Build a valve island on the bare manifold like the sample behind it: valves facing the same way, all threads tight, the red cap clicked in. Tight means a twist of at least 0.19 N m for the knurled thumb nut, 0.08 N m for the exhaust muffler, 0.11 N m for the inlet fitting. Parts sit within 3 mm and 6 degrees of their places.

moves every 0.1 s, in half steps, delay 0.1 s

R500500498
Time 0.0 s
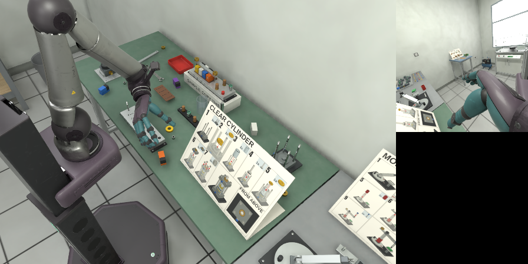C548 R474667404567557453461473412096t515488623i521606624m504606625r487607622l472604602e417575414

hold
Ri501500500r500489501l500498501
Ri502500500m501500500r500458494l502476507
Ri502500500m502500500r502437467l506446496
Rm502500500r503451448l507440468
Rl505463455
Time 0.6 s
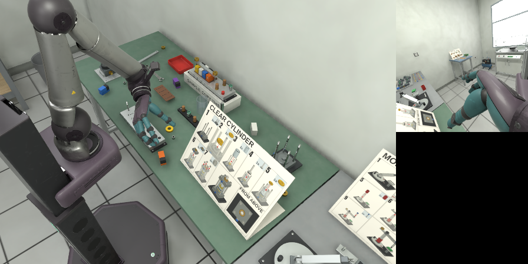C548 R474667404567557453461473412096t515488623i523605624m505606625r489549601l476561605e417575414

Rl501490466
Rl500500486
Rr500500498l500502495
R500496498r500501496l500501497
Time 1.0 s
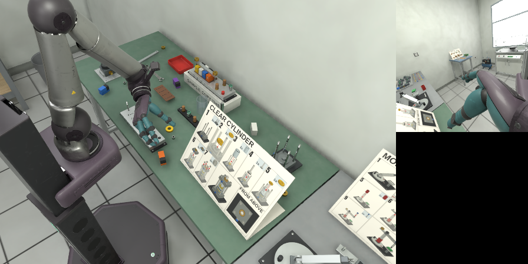C548 R474667404567557453461473412096t515488623i523606624m506606625r490540570l478538563e417575414

R500486498e500488500
R500474498r500500498e500474500
R500458498r500500499e500458500
R500444498e496448498
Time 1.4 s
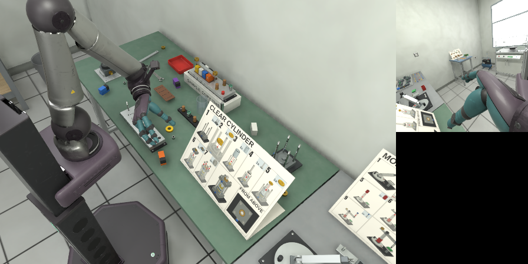C548 R474665404567557453461473412096t515488623i523606624m506606625r490540567l478539560e417574413

R500430498e487440493
R500432498e491438495
R500436498e496440498
R500440500e500442500
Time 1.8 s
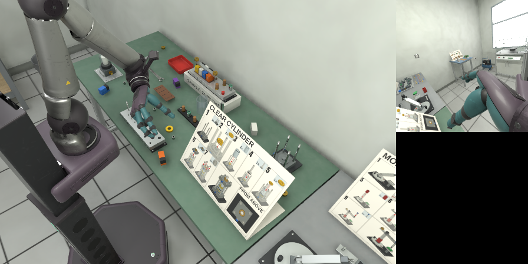C548 R474655404567557453461473412096t515488623i523606624m506606625r490540566l478539560e415566413

R500442500e500442500
R500440500e498442500
R500444498e502442502
R500444498e502442502
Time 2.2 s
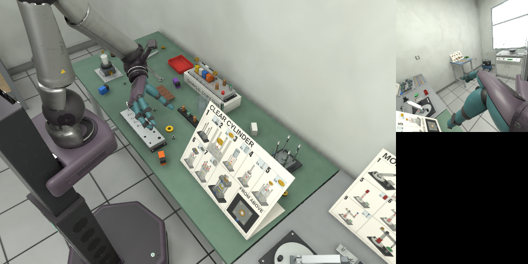C548 R474646404567557453461473412096t515488623i523606624m506606625r490540566l478539560e415557413

R500444498e502442502
R500442498e500442500
R500440498e498442498
R500442498e500442500
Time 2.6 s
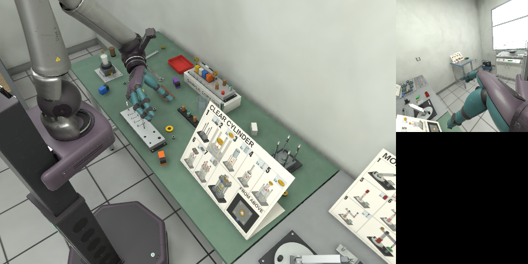C548 R474637404567557453461473412096t515488623i523606624m506606625r490540566l478539560e415548413

R500442498e500442500
R500444498e502442502
R500450498e511444505
R500462498e515452506
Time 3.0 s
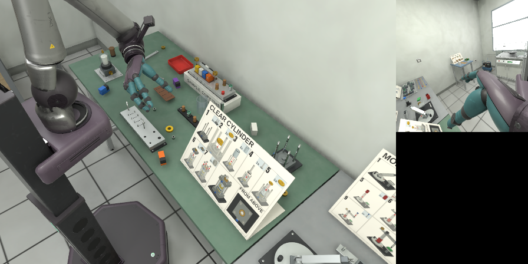C548 R474627404567557453461473412096t515488623i523606624m506606625r490540566l478539560e415536413

Re513468507
hold
hold
hold
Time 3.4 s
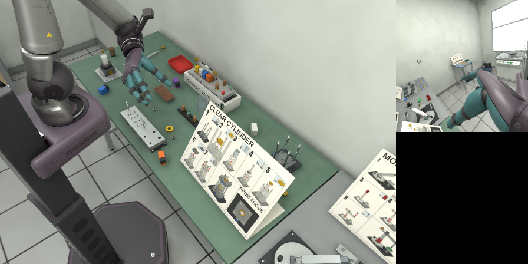C548 R474624404567557453461473412096t515488623i523606624m506606625r490540566l478539560e417533414

hold
R502502504498498502500t500511501i500485501m500488500
R505512511497494508500
R514534537490482523500t500513501i500488500m500488500
R525556562482470540500t500512500i501489500m500488500
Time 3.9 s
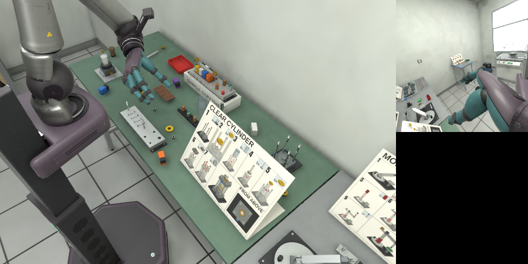C548 R474625405567558454463472411080t515498624i523591625m506595625r490540566l478539560e420533415

R538582594476452557500t500512500i501488500m500488500
R549600619472436572500t500511500i500488500m500488500
R555612637470424578500t500511500i500495500m500488500
R558616645470414580500t500510500i500495500m500495500e595558560
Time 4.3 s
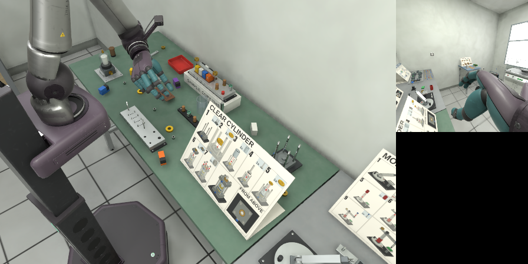C548 R480638420558572461497454411052t515512625i524578626m506580625r490540566l478539560e435540426

R558620647476406577500t500503500i500496500m500495500
R558620647482402574500t500503500
R560620646487396570500t500503499i500497499m500496499l501500499
R560620648493394565500t501515497i499492499m500492498r500500497l501500497
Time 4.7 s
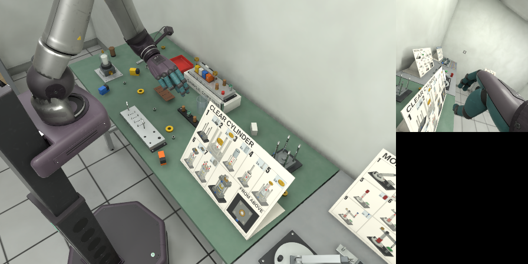C548 R489657443539588474556455431039t515519625i524573625m506574625r490540566l478539560e447548432

R560620648499390561500t500501500i500501500m501500500r499500500l501500500
R558620647504390556500m500502501r500500501l500500501
R555618633509396547500t499493501m500504501e578562481
R547618614512408539500i500501500e584574481
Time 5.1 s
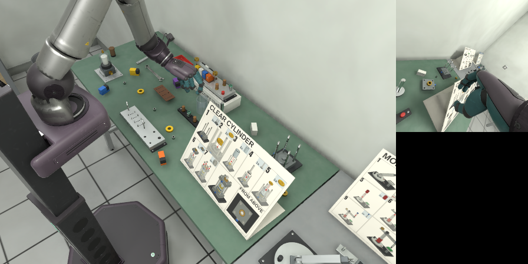C548 R496674464521597488592476469033t515523624i524572625m507572625r490540566l479539559e455554433

R535620583513430529500
R522620554512454519500
R511622527507474509500
R505622511
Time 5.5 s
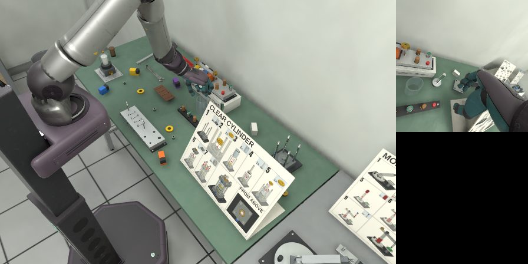C548 R502695480505600499599495511038t515520624i524573625m506573625r490540566l479539560e470570433

R500624502e557612524
R500624498e553616520
R498624498
R500620498
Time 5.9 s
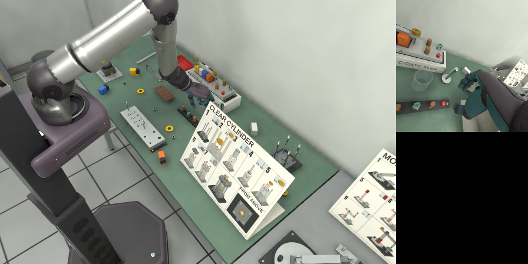C548 R503715481504600500599496515038t515520624i524573625m506573625r490540566l479539560e478587437

R498612498
R498598496
R498572498
R498546498
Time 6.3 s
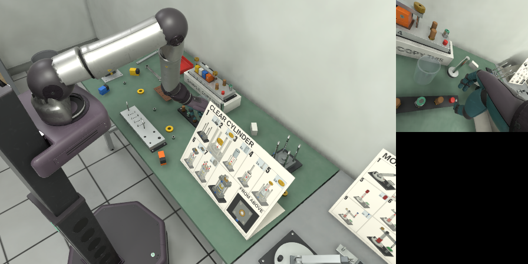C548 R503732481504600500599496515038t515520624i524573625m506573625r490540566l479539560e481602440

hold
hold
hold
hold
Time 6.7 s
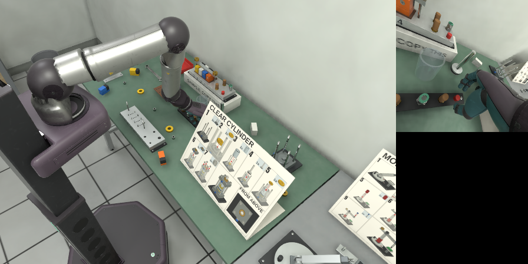C548 R503736481504600500599496515038t515520624i524573625m506573625r490540566l479539560e482605441

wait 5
R498498498
hold
hold
R500504496502500500500t500505500i500496500m500495500
R499510494
R499518492i500496500m500495500
R499522492t500504500i500496500m500495500e506526495
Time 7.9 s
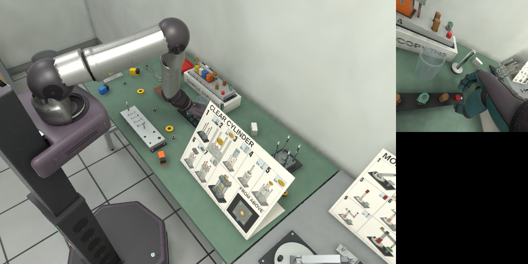C548 R502737481504600501599496515031t515524624i524570625m506570625r490540566l479539560e482605440

R499522494i500496500m500495500e506526495
R500518496t500503500i500496500m500495500
Rt500503500i500496500m500495500
Rt500504500i500496500m500495500
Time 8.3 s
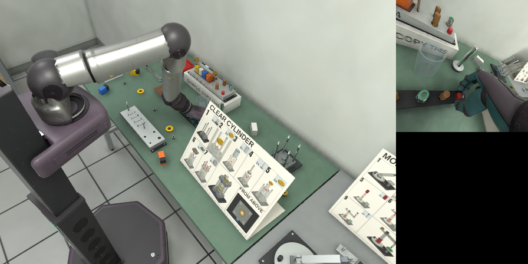C548 R503740480504600501599496515021t515528624i524565625m506563625r490540566l479539560e483609439

Rt500504500i500496500m500495500
Rt500504500i500495500m500495500
Rt500504500i500495500m500495500
Rt500504500i500495500m500497500
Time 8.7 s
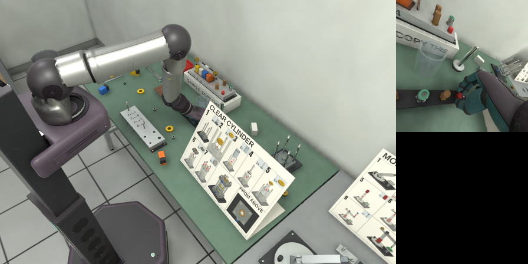C548 R503741480504600501599496515011t515532624i524559625m506557626r490540566l479539560e483609439

Rt500501500i500499500
Rt500506498i499498499m500496498r500500499l500500499
Rt501511497i499495498m500494497r500500497l500500497
Rt501514495i499493497m499492496l501500497
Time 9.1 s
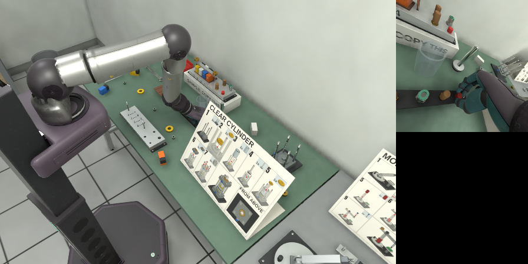C548 R503741480504600501599496515009t515533624i524558626m506556626r490540566l479539559e483609439

Rm499493496r500500497
R498498498t501514495i498493497m499492496r500500497l501501498
R498490498t501509498i499495499m500495498r500500497l501500498
R496476496r500500497l500500498
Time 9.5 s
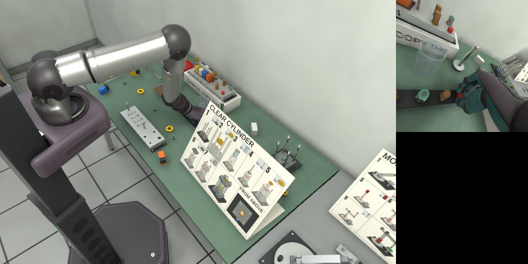C548 R503741480504600501599496515006t515535624i524558625m506555625r490540562l479539556e483609439

R483452492500504500500r500500497l500500498
R464434482500510500500i498494498l500500498
R432434467500518500500r500501497l500501498
R400450451500528500500t501511497l500501498e492466501
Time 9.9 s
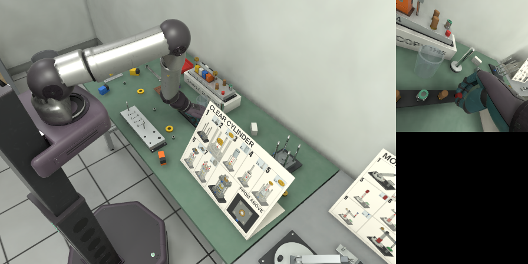C548 R500734479504600501599496512007t515534624i524558626m506555625r491540559l479540553e482601439

R370470438500534500500t501512496i499493498m500494498e495496509
R353486429500540500500t501514495i499493497m500493497r499501499l500501499e496524519
R343494425500542500500i499492497e495540531
R338498421498544500500r499501499e494558537
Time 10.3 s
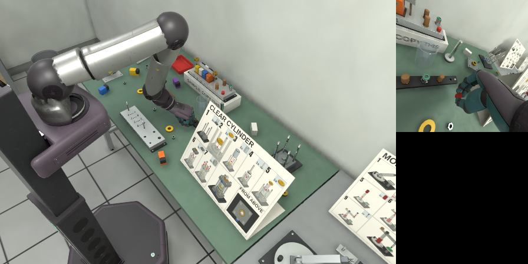C548 R481729470504600501600496494007t515534624i524557625m507555626r490541557l478541551e481602441

R343502423498542500500r500502499e492574539
R351508426498540500500
R379518439498534500500
R408528454500526500500
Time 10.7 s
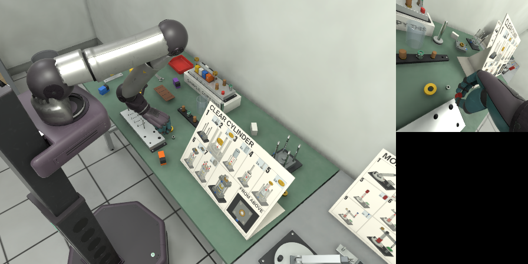C548 R457729458504600499596496472006t515534624i525557625m507555626r490543556l478541551e480614447

R445528472
R470524485t500509497i498495498m499495497
R487514493
hold
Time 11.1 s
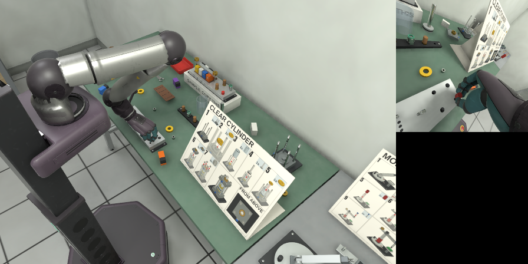C548 R448733454504600499593496464007t515534624i524557625m507555626r490543556l478541551e479621449

Rt501510497
hold
hold
R500500498
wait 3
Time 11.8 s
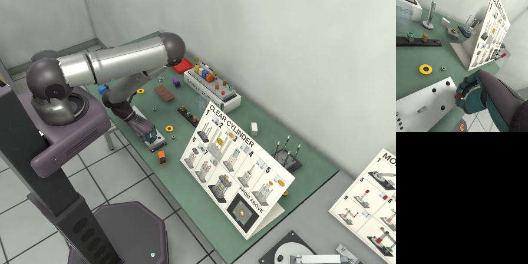C548 R448734454504600499593496464007t515534624i524557625m506555625r490543556l478541551e478622450

R500502496498500500500
R501502494
hold
R502502496
R500502498
R500504498
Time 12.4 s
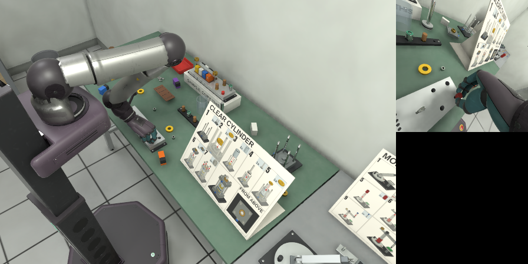C548 R448735453504600498593496464007t515534624i524557625m506555625r490543556l478541551e478622450

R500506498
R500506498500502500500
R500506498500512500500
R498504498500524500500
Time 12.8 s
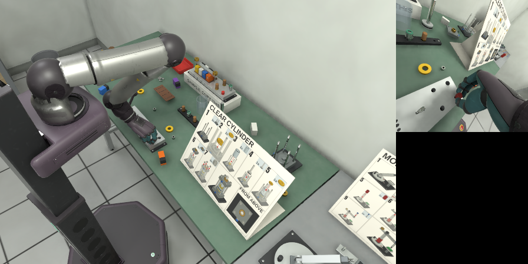C548 R448736453504600498593495463005t515535624i524557625m506553625r490543556l478541551e478623450

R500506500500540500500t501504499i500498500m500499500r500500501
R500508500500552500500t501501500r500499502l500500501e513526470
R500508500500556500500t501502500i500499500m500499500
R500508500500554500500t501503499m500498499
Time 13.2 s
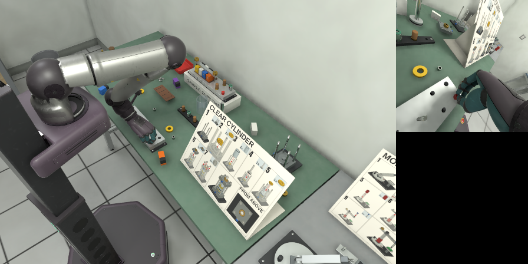C548 R448735453504600497584495445000t515541622i523554624m506551624r490543557l478541552e480625446

R500510500500540500500t501504499i499498499
R502510498t501505498i499498499m500497499
R502510498t501506498i499497499m500497499r500500499
hold
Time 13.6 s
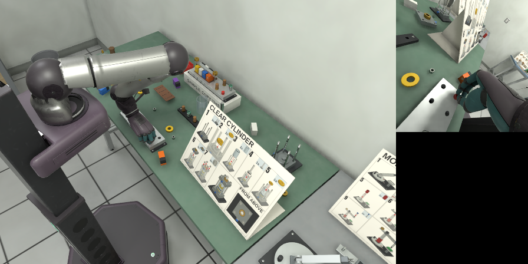C548 R447736453503600496571495430000t515541622i523554624m506550623r490542558l478541552e481626444

hold
R502506498500502500500
R502502498500498500500
R502500498500482500500r500501499l500500499
R502500498500464500500
